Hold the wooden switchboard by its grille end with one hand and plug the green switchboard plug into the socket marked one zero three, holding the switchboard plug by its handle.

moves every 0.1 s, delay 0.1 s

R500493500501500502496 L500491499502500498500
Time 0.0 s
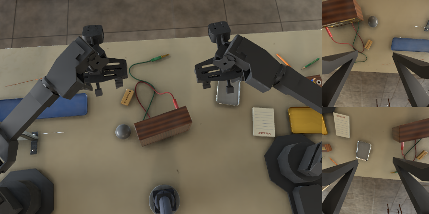C572 R543680328502600499401501486066 L460680326498600498401498487066

R496497505502503503500 L502493496504504497500
R490503512502509504492 L506495491507511496500
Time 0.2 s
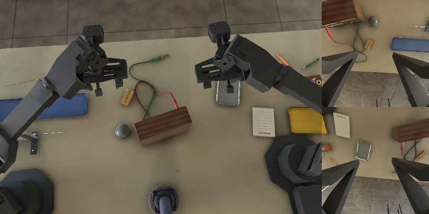C572 R543680328501600499401501486062 L460681326499600499401498487066

R479512524504518506500 L513500483511522493500
R470522536505527507490 L521504475516534489500
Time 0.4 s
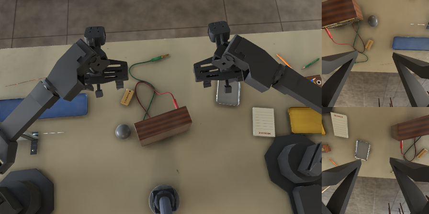C572 R540683331499600500400499497050 L462683324501600504400501500066

R461529546506533509500 L528509469520543487500
R455533552507537510489 L533513466523549485500
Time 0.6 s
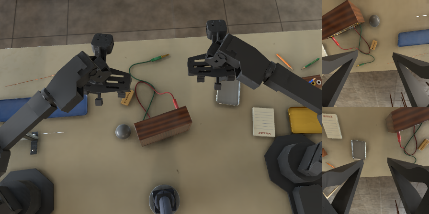C572 R535688336497600502401497511044 L465685320507599510402505518066

R452535556507540511500 L535515463524551484500
R451536558508541511494 L536516462524552483500
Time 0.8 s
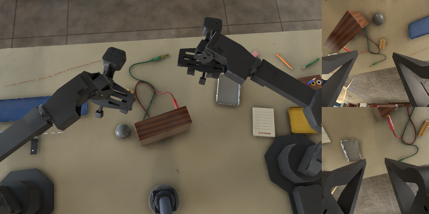C572 R526696346493599507408490538030 L472690314521596519416508553066

R451536558508541512500 L536518463523551483500
R451536558508540512500 L536522466521548484500
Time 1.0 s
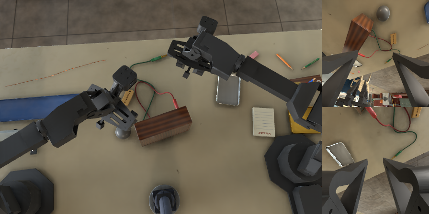C572 R520702352491599512416486553029 L477694309532592521430507571066

R452535558508538512500 L532525473517540486500
R453534558508536511500 L526528481512528490500
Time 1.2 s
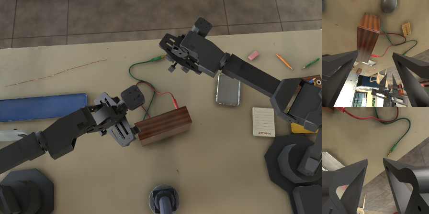C572 R512709360489598517431480569029 L482699305543588521451503587066

R457534556507533510500 L518523489508517493500
R462535551506528508500 L512517495504509496500
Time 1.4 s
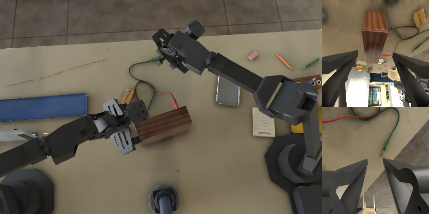C572 R505716368488597522447475581029 L485704303549585520462500593066

R469532543505521507500 L508510497502505497500
R477527534504514505500
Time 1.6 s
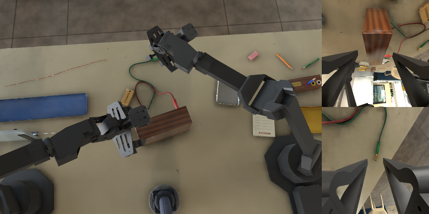C572 R498726376489596526460472587029 L487707302550584519466500594066

R485518525504509505500
R491508518
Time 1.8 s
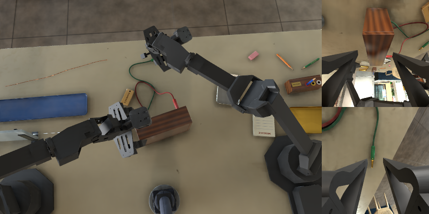C572 R497730378489596527464471589029 L487707302551584519466500594066

R495499513
R497492510503502503500
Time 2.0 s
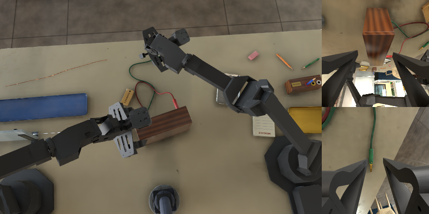C572 R496733380489595527465470589029 L487707302551584519466500594066

hold
hold
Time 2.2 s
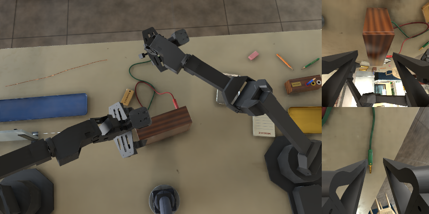C572 R496733380489595528465470589029 L487707302551584519466500594066

hold
R499488505 L501497500
R500491503500503502500 L499499502499499499500
R501495500498505502500 L496501505498497500500
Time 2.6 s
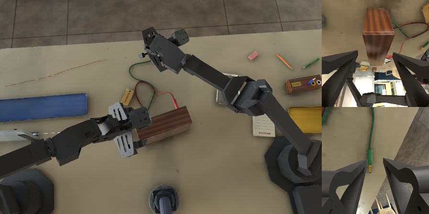C572 R495733380489595528466470589029 L487707302551584519466500594066

R502497498496507502500 L494502507496495500500
R501498499497507503500 L494503508496495500500
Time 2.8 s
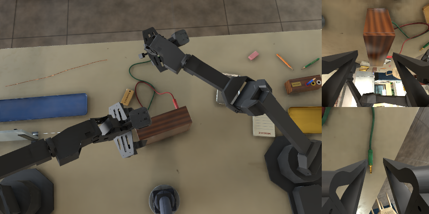C572 R496734379490596526468472590029 L486708302550585518465501594066

R499505504 L498506508
R497514508 L504511507499498499500
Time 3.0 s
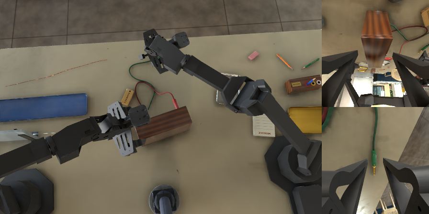C572 R496735378490597524471474592029 L485709303549585517463503593066

R498520509501502503500 L510519505
R499517509501502502471 L514525503501501498500
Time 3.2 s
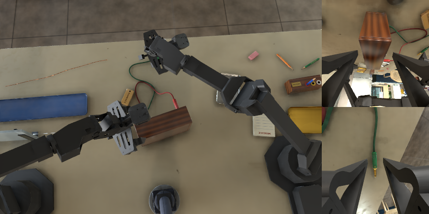C572 R495739379490597524472474592029 L486711304549585517462504592066

R500507508 L515526502
R500500507501501502500 L513530500
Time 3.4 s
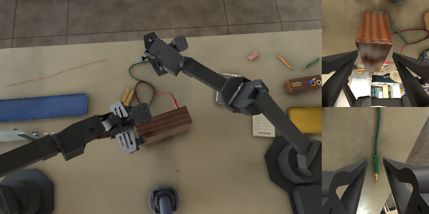C572 R495743379489597524473474593022 L488713305552584518461504592066

L508533498
L503535497
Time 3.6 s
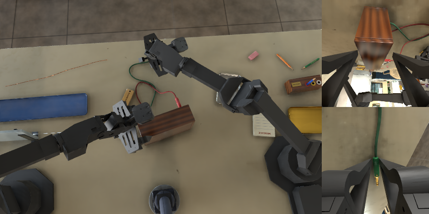C572 R495743380489596524473474593010 L491713306555581520461504592066

hold
L497535495498503508460
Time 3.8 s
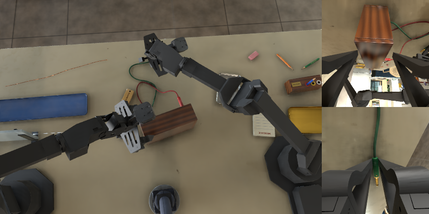C572 R495743380489596524473474593010 L492713307556580521461504592066

L496535494497503509460
L495536494497503509460
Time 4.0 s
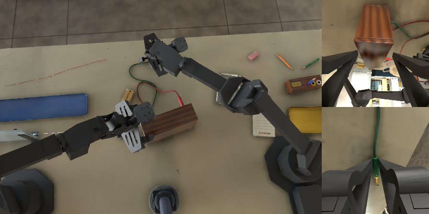C572 R495743380489596524473474593010 L493713306557580520462504592056

L493536498497502509460
L491535502497501509460
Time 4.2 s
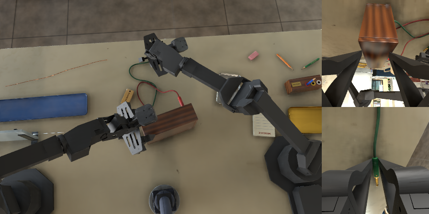C572 R495743380489596524473474593010 L494713304557580519463504593042

L489535505498500509462
hold
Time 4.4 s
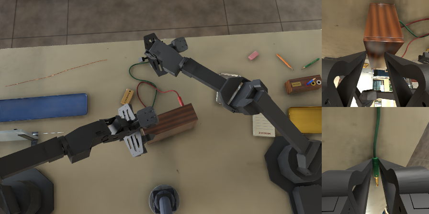C572 R495743380489596524473474593010 L495713303557580518464504593025

hold
L483535513
